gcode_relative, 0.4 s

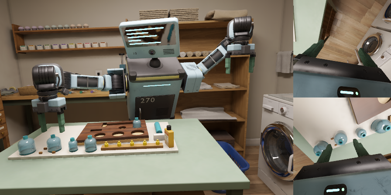R 556 -506 100, 0 1 -100, 34 94 1, 67. L 492 332 282, 0 0 -100, 0 100 0, 110. Base. Camera 1310 -259 344, -97 16 -19, 17 98 -4

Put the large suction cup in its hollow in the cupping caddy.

T1 G91 G1 X0.9 Y-0.6 Z-7.4
